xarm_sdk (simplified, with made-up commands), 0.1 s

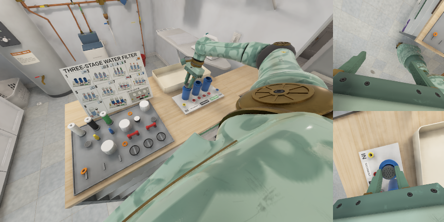R 408 -527 131, 6 26 -97, 97 -24 -1, 32. L 317 466 334, 0 0 -100, 0 -100 0, 110. Base. Head -43 52. Camera 98 -52 575, 44 -42 -79, -69 -73 0
right.set_servo_cartesian([408.2, -527.3, 130.7, -179.7, -15.2, 76.0])
right.set_gripper_position(245)
left.set_servo_cartesian([317.5, 465.9, 334.1, -180.0, 0.0, 0.0])
left.set_gripper_position(850)
base.move(0.0, 0.0, 0.0)
head.move(-43.3, 52.4)

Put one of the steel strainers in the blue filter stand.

right.set_servo_cartesian([407.7, -526.7, 127.9, -179.7, -15.1, 76.0])
right.set_gripper_position(218)
left.set_servo_cartesian([317.7, 466.2, 333.9, -180.0, 0.0, 0.0])
